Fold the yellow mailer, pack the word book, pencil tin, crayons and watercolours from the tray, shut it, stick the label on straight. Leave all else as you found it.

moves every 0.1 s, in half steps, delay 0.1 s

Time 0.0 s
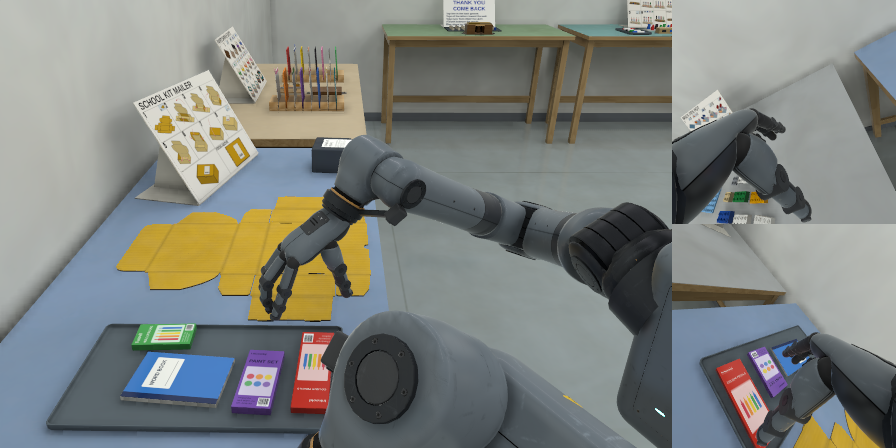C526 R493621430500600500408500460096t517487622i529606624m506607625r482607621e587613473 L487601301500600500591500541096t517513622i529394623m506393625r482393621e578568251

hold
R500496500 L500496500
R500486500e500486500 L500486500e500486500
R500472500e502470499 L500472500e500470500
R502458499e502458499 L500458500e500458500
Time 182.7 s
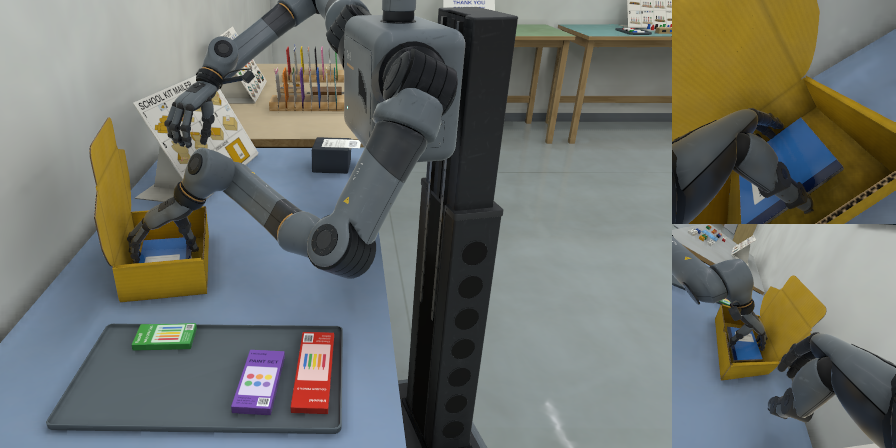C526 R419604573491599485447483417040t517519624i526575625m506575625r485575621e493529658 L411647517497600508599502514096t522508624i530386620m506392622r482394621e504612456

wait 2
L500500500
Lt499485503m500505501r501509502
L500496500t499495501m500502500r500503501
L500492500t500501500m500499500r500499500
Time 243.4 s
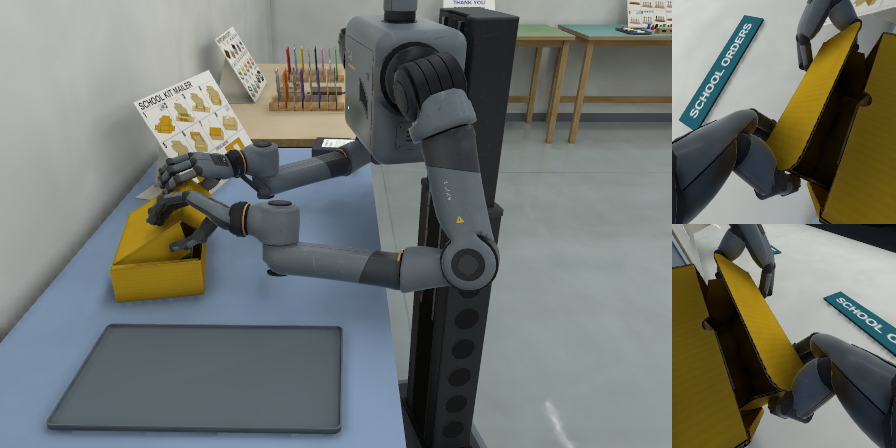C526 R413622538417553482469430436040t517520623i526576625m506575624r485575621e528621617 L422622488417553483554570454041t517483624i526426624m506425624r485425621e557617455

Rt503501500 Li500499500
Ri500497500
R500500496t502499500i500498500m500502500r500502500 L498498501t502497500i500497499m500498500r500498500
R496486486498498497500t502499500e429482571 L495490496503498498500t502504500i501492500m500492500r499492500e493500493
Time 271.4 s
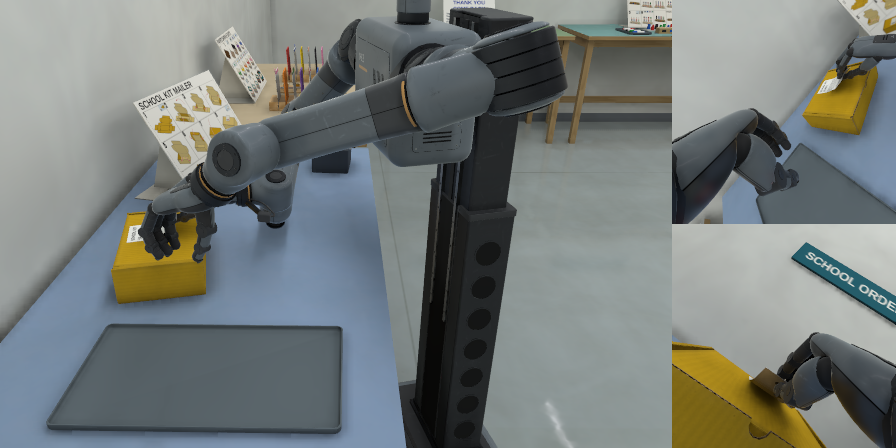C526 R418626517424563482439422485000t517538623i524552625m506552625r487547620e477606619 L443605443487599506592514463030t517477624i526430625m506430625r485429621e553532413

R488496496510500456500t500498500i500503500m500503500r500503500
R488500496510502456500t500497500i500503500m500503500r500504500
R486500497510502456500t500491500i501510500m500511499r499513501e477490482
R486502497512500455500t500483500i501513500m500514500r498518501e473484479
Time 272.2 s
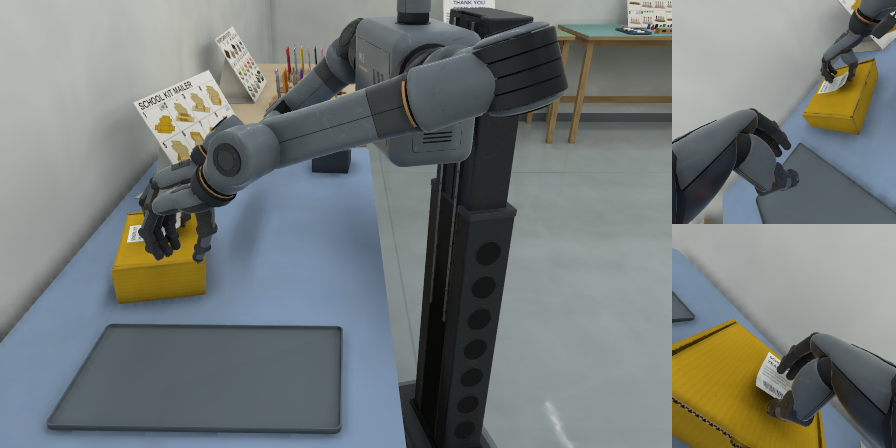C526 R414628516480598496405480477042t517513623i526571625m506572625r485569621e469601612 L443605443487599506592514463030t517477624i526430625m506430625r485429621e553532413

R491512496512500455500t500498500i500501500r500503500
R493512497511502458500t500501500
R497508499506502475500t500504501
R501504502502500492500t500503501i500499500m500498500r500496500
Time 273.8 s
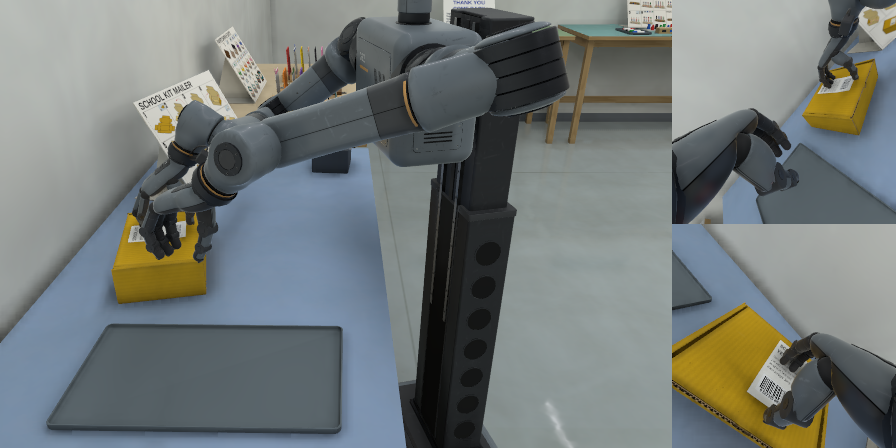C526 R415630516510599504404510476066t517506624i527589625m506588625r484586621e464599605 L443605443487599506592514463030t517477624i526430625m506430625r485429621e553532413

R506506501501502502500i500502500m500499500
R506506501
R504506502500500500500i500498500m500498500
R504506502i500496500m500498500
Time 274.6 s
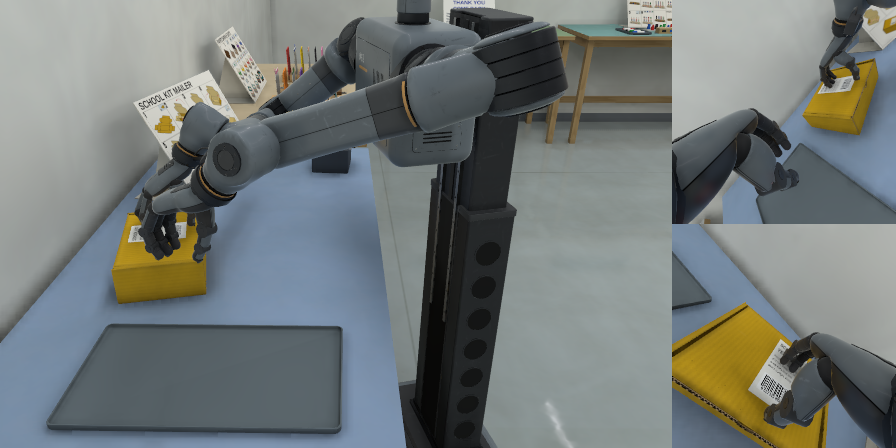C526 R416631516507600503403508476064t517507624i527588624m506587624r484586621e464600606 L443605443487599506592514463030t517477624i526430625m506430625r485429621e553532413

R493496500501500497500i500497500
R485488498500502496500
R475486497
R469492496500502496500i500501501m500501500
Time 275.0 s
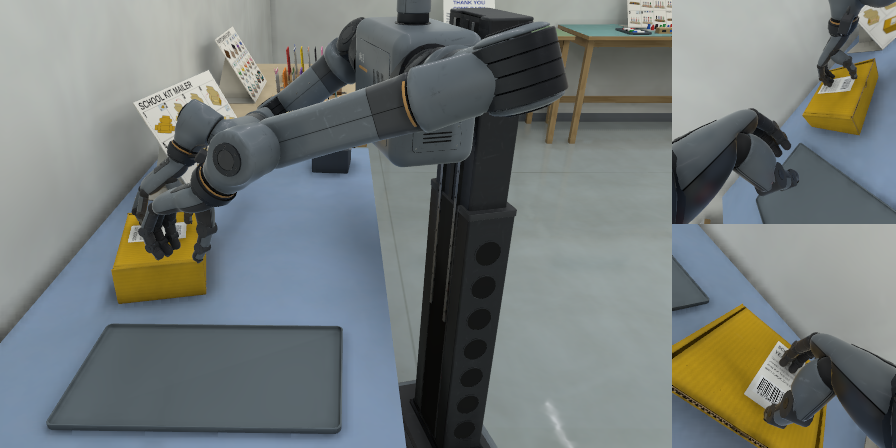C526 R414629516510599503403510477061t517507624i527584624m506585624r484586621e464599605 L443605443487599506592514463030t517477624i526430625m506430625r485429621e553532413

R475502497
R482508497499502498500i500501500
R490512499
R496512500
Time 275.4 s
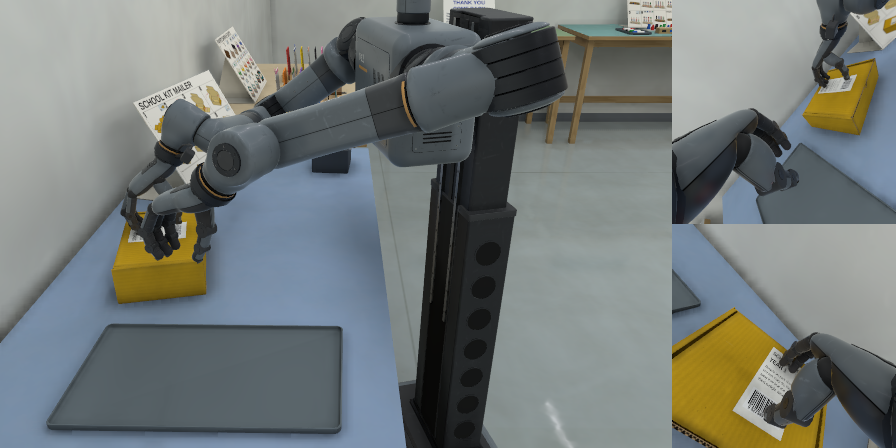C526 R409630515512599503403512478062t517507624i527585625m506586624r484586621e462598603 L443605443487599506592514463030t517477624i526430625m506430625r485429621e553532413

R501510502
R501512502i500502500
hold
hold
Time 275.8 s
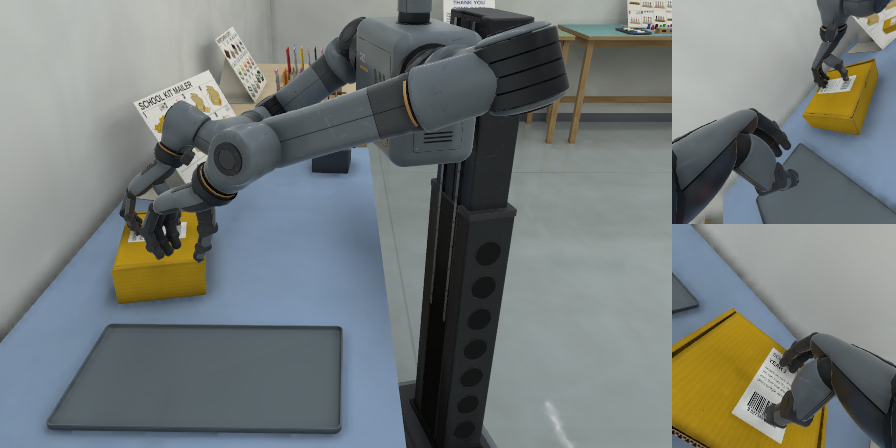C526 R409630515511599502403511478061t517507624i527585624m506585624r484586621e462598603 L443605443487599506592514463030t517477624i526430625m506430625r485429621e553532413

Rm500501501
Ri500503501
hold
Rm500502501 L496502500
Ri500504500
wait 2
R501514502500500507500
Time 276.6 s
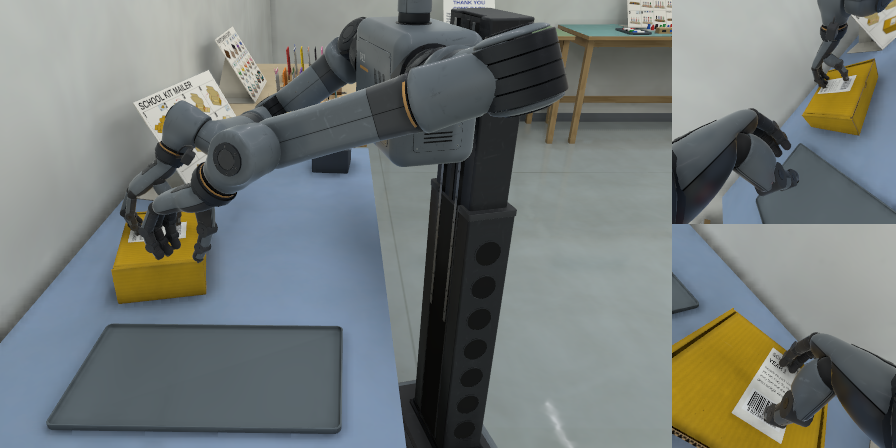C526 R409630515510599502403510478061t517507624i527584625m506586625r484586621e462598603 L443605443487599506592514463030t517477624i526430625m506430625r485429621e553532412

R501516502497500518500i500505499
R501516502496500519500m500503500
R503514501498500515500
R503512501499500510500i500499500
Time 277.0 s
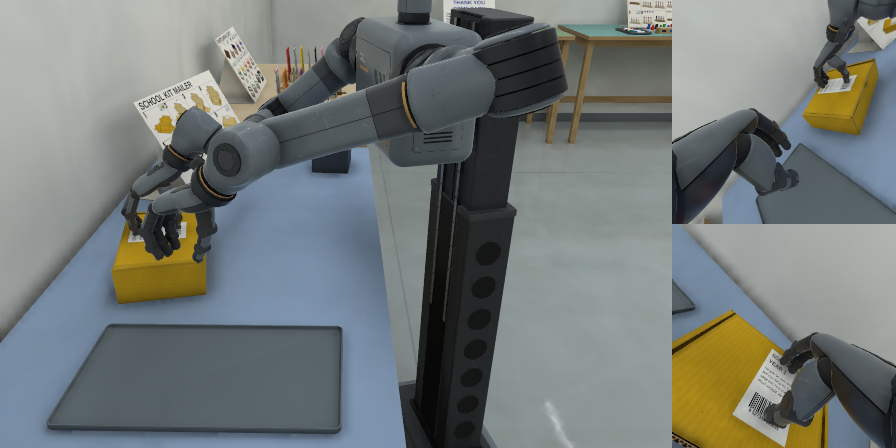C526 R409631515499600499402499478063t517507624i527589624m506584624r484586621e465600606 L443605443487599506592514463030t517477624i526430625m506430625r485429621e553532412

R501512502499500506500i500497500
Rt500501500m500499500
hold
Rm500498500
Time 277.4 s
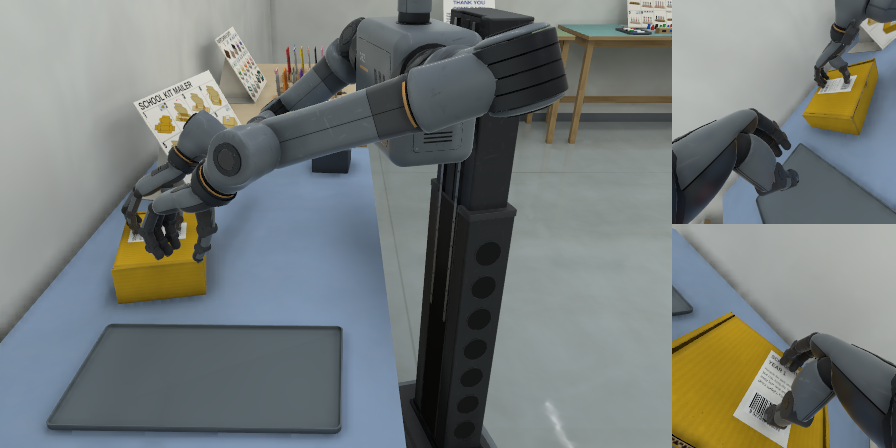C526 R409631515494600498403494478064t517507623i527587624m506587625r484586621e465601607 L443605443487599506592514463030t517477624i526430625m506430625r485429621e553532412

hold
R499510503
R500492504t500502501
R501472509500498504500e495488510
R501456521499496506500t500501500e494482525
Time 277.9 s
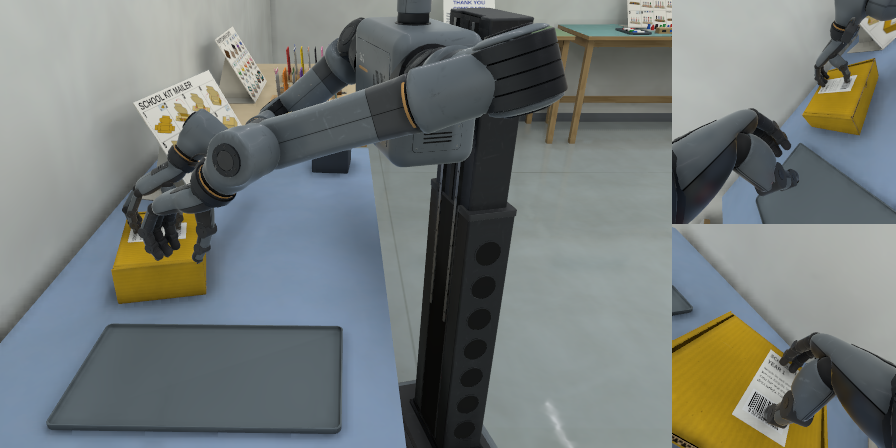C526 R409630516494600499403494478062t517508624i527586624m506586625r484586621e465601607 L443605443487599506592514463030t517477624i526430625m506430625r485429621e553532412

R505450537499494503500t500499500
R509450558499492503500
R510450572499488506500
R510450579499486506500
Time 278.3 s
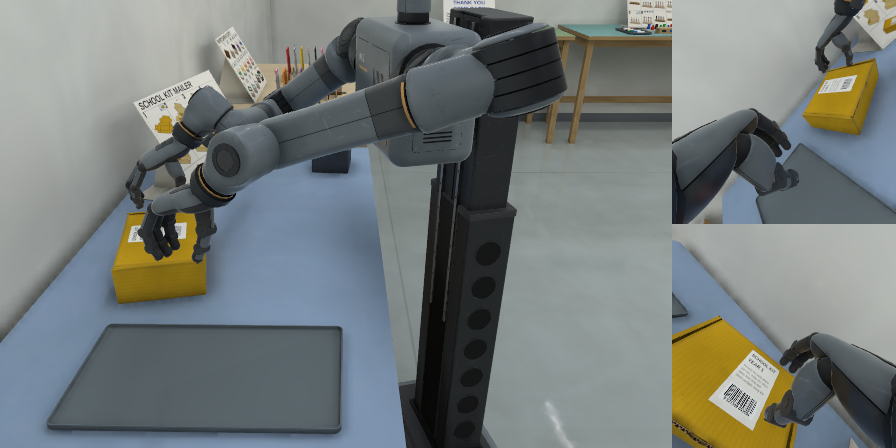C526 R410619525491600497404491473062t517507624i527586624m506586625r484586621e466597615 L443605443487599506592514463030t517477624i526430625m506430625r485429621e553532412

R509448582498488504500
R510448583498488504500
R511454576500488504500
R507472545501492502500
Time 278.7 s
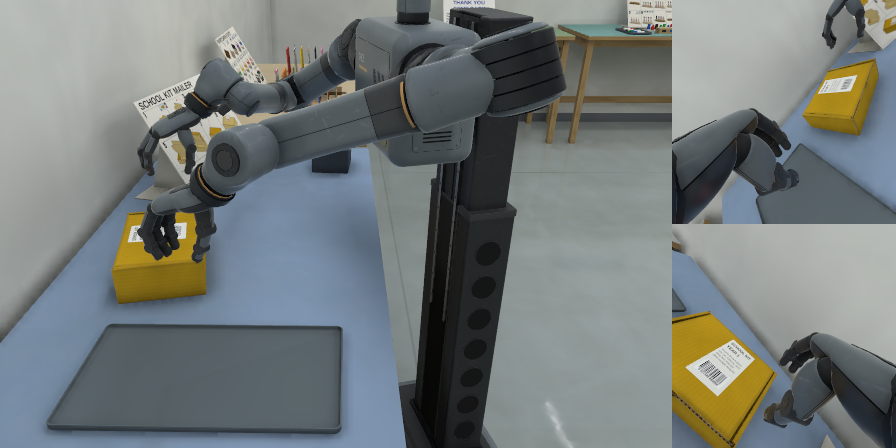C526 R412608543487599495408486464062t517507624i527586624m506586625r484586621e474591633 L443605443487599506592514463030t517477624i526430625m506430625r485429621e553532412

hold
R498500501
hold
hold
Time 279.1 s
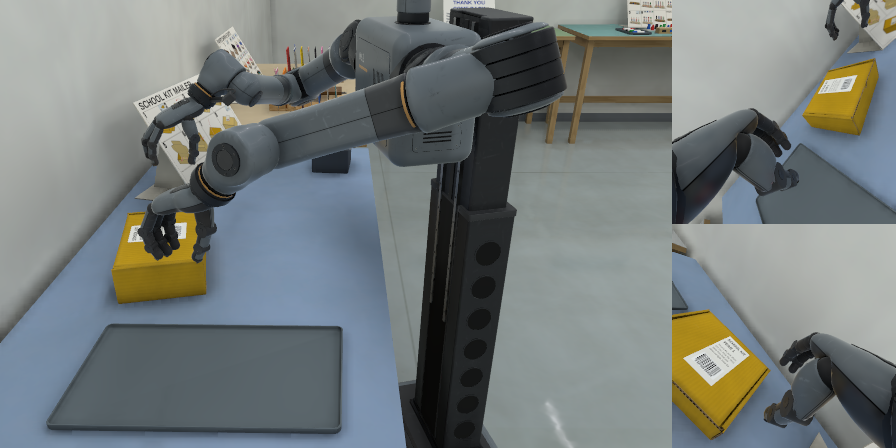C526 R412606547487599495409486462062t517507624i527586624m506586625r484586621e477587639 L443605443487599506592514463030t517477624i526430625m506430625r485429621e553532412

hold
L503498501
R499502503 L503498501
Re500494504
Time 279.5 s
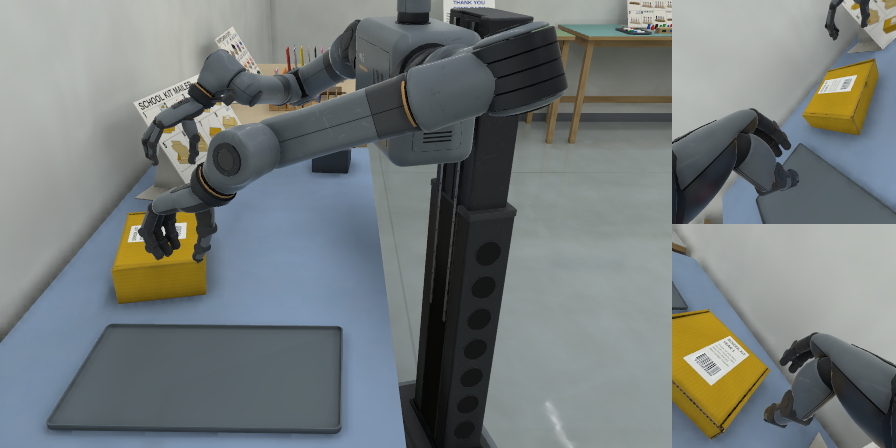C526 R413606547487599495409486462062t517507624i527586624m506586625r484586621e477587639 L443605443487599506592514463030t517477624i526430625m506430625r485429621e553532412

hold
hold
L501500502
hold
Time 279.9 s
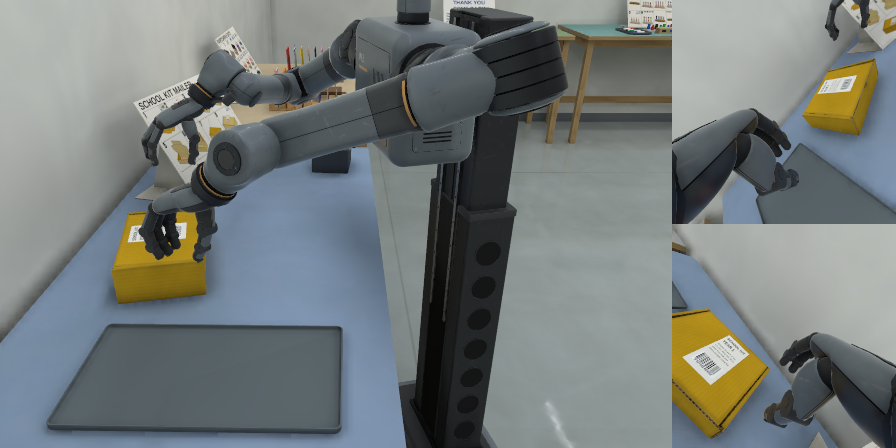C526 R412606547487599495409486462062t517507624i527586624m506586625r484586621e477587639 L443605443487599506592514463030t517477624i526430625m506430625r485429621e553532413

hold
hold
hold
hold
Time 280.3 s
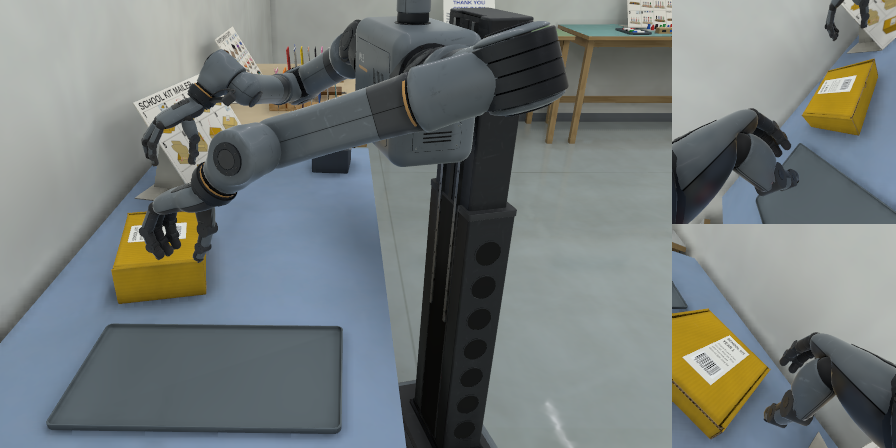C526 R412606547487599495409486462062t517507624i527586624m506586625r484586621e477587639 L443605443487599506592514463030t517477624i526430625m506430625r485429621e553532413

hold
hold
hold
hold
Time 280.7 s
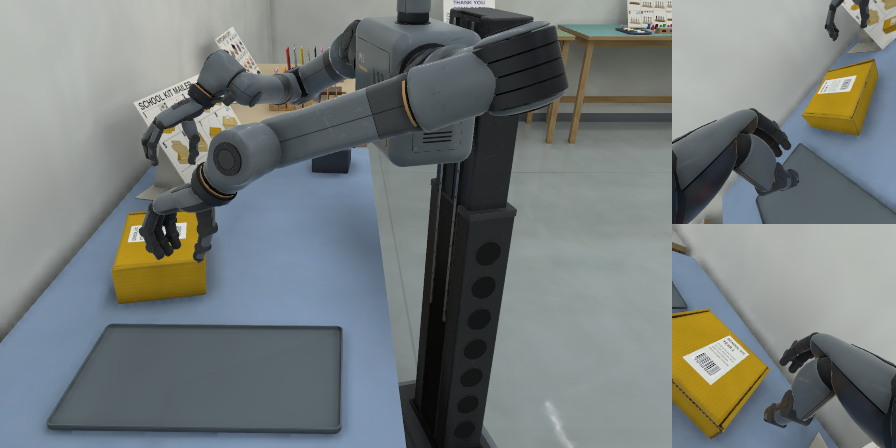C526 R412606547487599495409486462062t517507624i527586624m506586625r484586621e477587639 L443605443487599506592514463030t517477624i526430625m506430625r485429621e553532413

done
